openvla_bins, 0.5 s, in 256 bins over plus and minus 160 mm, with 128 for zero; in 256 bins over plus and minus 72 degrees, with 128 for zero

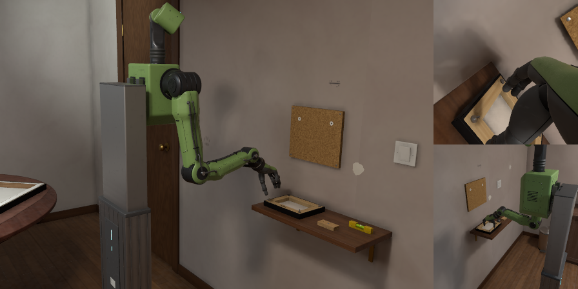R 252 205 1887, 29 95 9, 63 -26 73, 76, tips 16 3 125, 24 93 126, 7 95 125, -10 40 66. Base. Camera 1517, 2 -98 -19

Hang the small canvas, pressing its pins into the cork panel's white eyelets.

138 134 109 143 170 165 140 128 134 128 128 120 128 128 120 128 128 128 128 128 128 128
